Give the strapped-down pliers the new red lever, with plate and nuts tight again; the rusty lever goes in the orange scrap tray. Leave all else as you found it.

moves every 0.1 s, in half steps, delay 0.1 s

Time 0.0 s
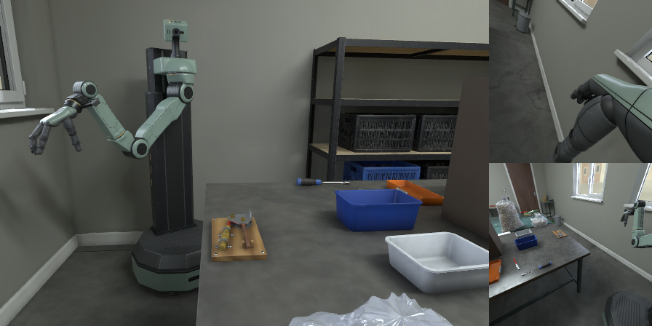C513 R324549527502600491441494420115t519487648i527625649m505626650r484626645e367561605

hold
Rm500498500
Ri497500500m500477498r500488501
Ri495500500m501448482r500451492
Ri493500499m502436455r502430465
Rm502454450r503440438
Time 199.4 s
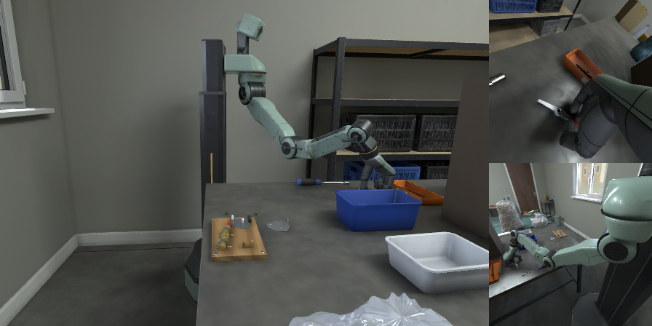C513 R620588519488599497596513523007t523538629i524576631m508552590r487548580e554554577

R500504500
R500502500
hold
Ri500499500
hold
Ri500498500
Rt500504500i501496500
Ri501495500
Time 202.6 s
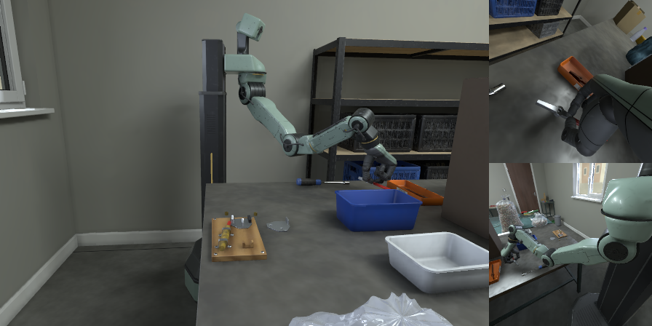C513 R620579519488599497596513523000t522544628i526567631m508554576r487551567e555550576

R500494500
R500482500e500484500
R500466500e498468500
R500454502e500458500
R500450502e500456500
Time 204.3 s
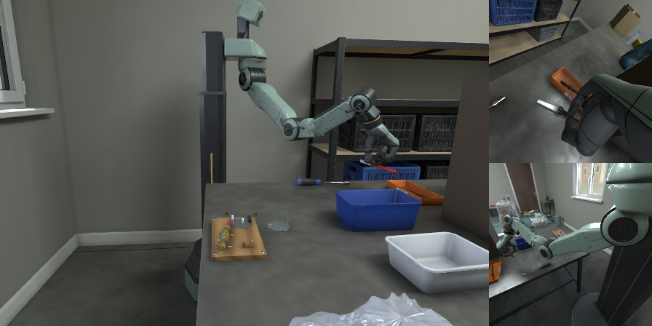C513 R620562519488599496596513523000t522544628i526567631m508554576r487551567e555533576

R479494491475502507500
R472494485467504508500t502507497i501491495r500501500
R466492482459504509500
R461492481453506512500
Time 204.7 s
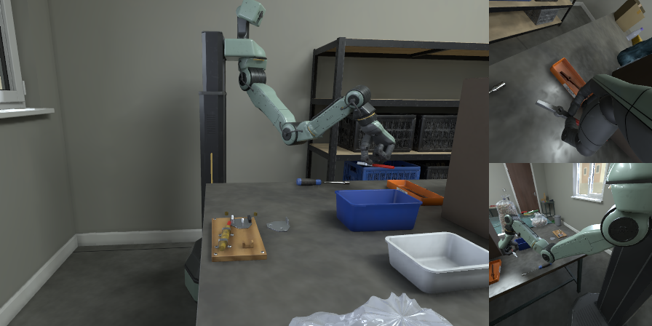C513 R616561517484597481596519519000t522544628i526567631m508554576r487551567e554540580

R459492479449506512500
R459494479451504512500
R461496481455504513500
R470496484461504511500
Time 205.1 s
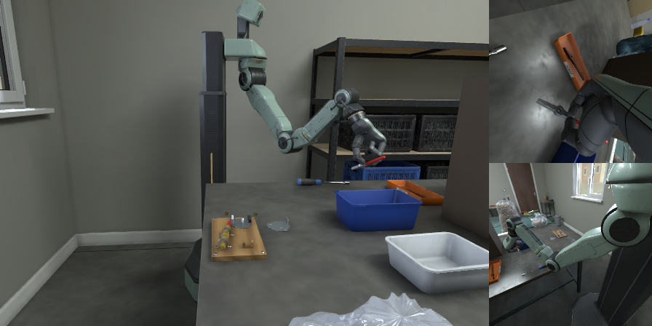C513 R606558510475581446595532504000t523544628i525566631m508554576r487552567e551551590

R476496485469504508500
R483498490479504507500
R489498495486502504500
hold
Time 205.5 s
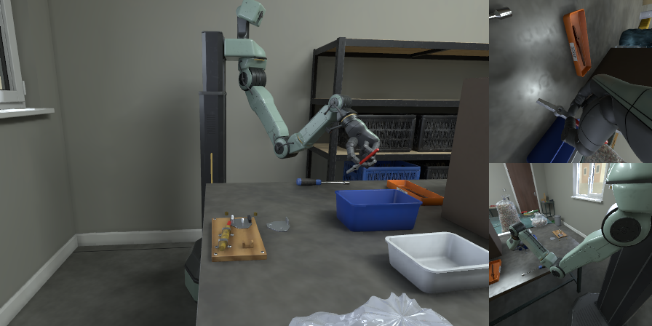C513 R600557506469564430593537493000t523544628i525566631m508554576r487552567e548557598

hold
R500500500500500502500
hold
hold
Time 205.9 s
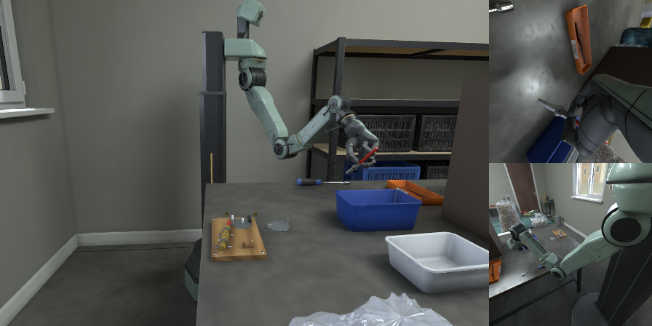C513 R599557505468562428592538492000t523544628i525566631m508554576r487552567e547558598

B497500503
R500500500 B493500507
B488500513
B483500518
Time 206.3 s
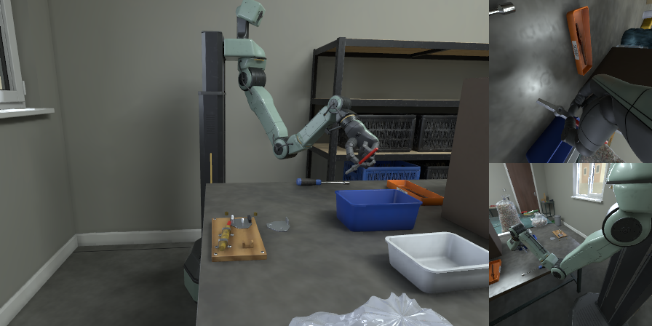C513 R599557506469562428592538493000t523544628i525566631m508554576r487552567e547558599

B477500523
R500498502 B473499528
B469499533
B464499536
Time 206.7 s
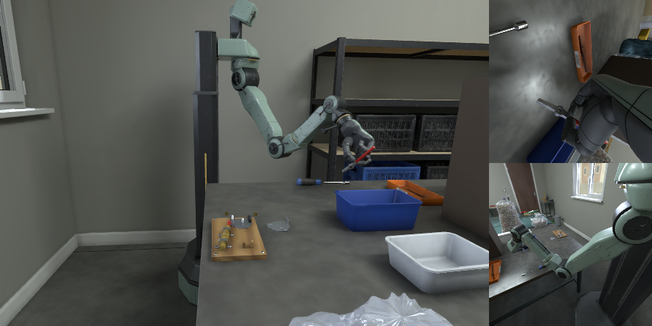C513 R599557514474562426592538499000t523544628i525566631m508554576r487552567e540558603

B459499540
R498498500 B456498546
B452498550
B449497551
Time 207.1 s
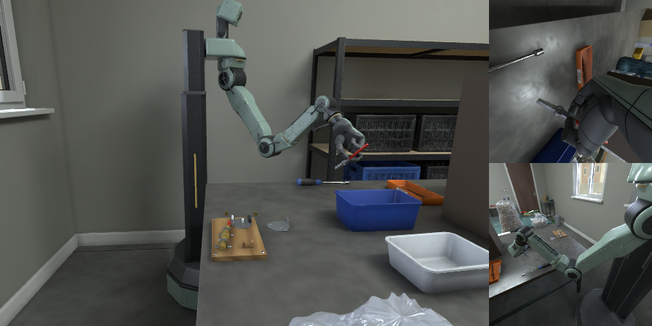C513 R597557528483562423592538511000t523544628i525566631m508554576r487552567e528558609

R500500500 B446497554
B443497557
B441497559
B439496562
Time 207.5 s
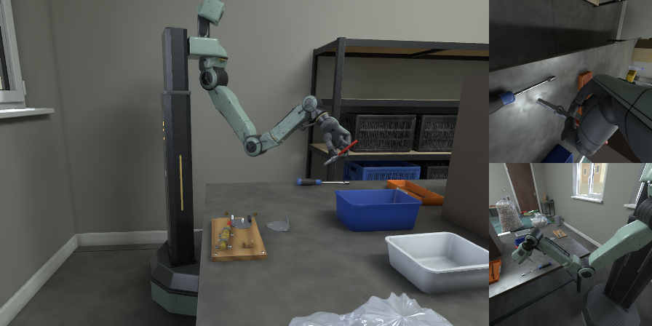C513 R592557547496562421589538526000t523544628i525566631m508554576r487552567e510558615

B437496564
B436496563
B436496564
B435496565
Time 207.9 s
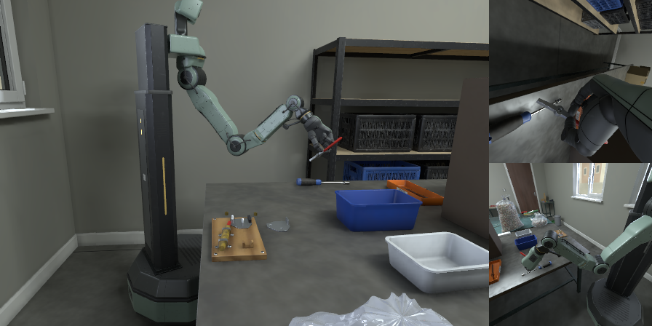C513 R582557568512562422582538543000t523544628i525566631m508554576r487552567e488558618

R500500502500498500500 B435496565
B435496565
R500500498 B436495565
B437496564
